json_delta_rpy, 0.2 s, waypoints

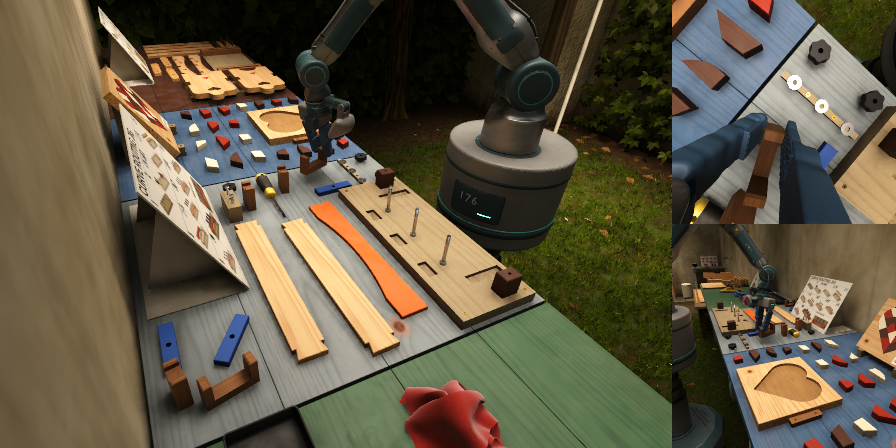R 337 -400 72, -24 -1 -97, -3 100 0, 23. Base. Camera 1156 344 597, -62 -53 -58, -66 75 3

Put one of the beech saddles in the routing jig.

{"arm": {"position": {"x": -23.4, "y": 41.0, "z": 27.8}, "rotation": {"roll": 0.0, "pitch": 0.0, "yaw": -5.0}, "grip": 0.00}, "base": {"forward": 0.1, "left": 0.0, "turn_left": 0.0}}
